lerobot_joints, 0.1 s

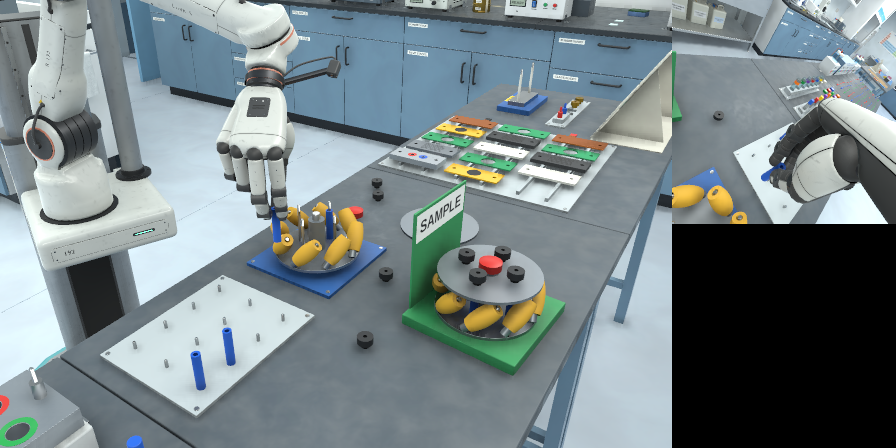R joints -37 14 95 -64 78 69, 605 247 171, 3 -2 -100, 79 -62 4, 2, tips 22 54 177, 34 76 178, 8 77 178, -14 59 80, -31 59 73. Torso joints 464. Camera 1399 -117 616, -75 45 -48, 53 85 -2
{"j1.pos": -37.0, "j2.pos": 13.6, "j3.pos": 95.2, "j4.pos": -63.6, "j5.pos": 77.7, "j6.pos": 69.2, "grip.pos": 1, "thumb_x.pos": 21.5, "thumb_y.pos": 53.6, "thumb_z.pos": 176.5, "index_x.pos": 34.0, "index_y.pos": 76.2, "index_z.pos": 177.8, "middle_x.pos": 8.4, "middle_y.pos": 77.1, "middle_z.pos": 177.6, "ring_x.pos": -14.4, "ring_y.pos": 59.4, "ring_z.pos": 80.3, "little_x.pos": -31.0, "little_y.pos": 58.9, "little_z.pos": 72.9, "t1.pos": 463.7}

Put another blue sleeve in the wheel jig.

{"j1.pos": -43.3, "j2.pos": 15.4, "j3.pos": 90.8, "j4.pos": -67.7, "j5.pos": 91.8, "j6.pos": 71.5, "grip.pos": 0, "thumb_x.pos": 22.4, "thumb_y.pos": 62.4, "thumb_z.pos": 173.7, "index_x.pos": 32.7, "index_y.pos": 71.8, "index_z.pos": 176.1, "middle_x.pos": 9.0, "middle_y.pos": 73.3, "middle_z.pos": 175.8, "ring_x.pos": -14.4, "ring_y.pos": 61.4, "ring_z.pos": 79.3, "little_x.pos": -30.0, "little_y.pos": 58.5, "little_z.pos": 73.1, "t1.pos": 463.7}
